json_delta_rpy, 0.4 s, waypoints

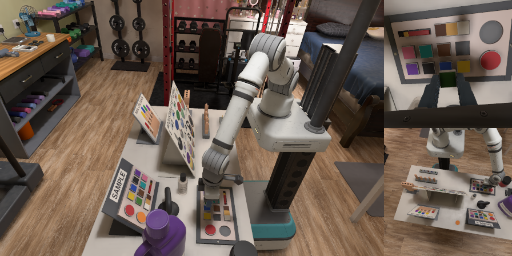R 424 439 877, -1 -10 -100, 8 99 -10, 26. Camera 553 981 1607, -7 -80 -59, -100 5 5

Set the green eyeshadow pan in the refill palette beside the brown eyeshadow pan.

{"arm": {"position": {"x": -31.2, "y": 27.2, "z": -35.1}, "rotation": {"roll": 0.1, "pitch": 0.0, "yaw": 0.0}, "grip": 0.19}}
